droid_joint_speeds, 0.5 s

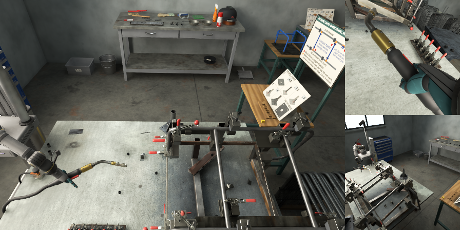R joints -44 63 27 64 -14 33 28, 296 541 132, -50 7 -87, 66 67 -33, 8, tips 15 55 93, 18 118 85, 5 33 74. Torso joints 571. Base. Camera 980 1083 1198, -76 2 -66, 0 100 3

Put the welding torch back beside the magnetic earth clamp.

[0.45, 0.26, 0.26, 0.02, -0.12, -0.33, -0.76, 1.00, 0.000, 0.000, 0.000, 0.000, 0.000, 0.000, 0.000, 0.000, 0.000, 0.000, 0.000, 0.000, 0.000]
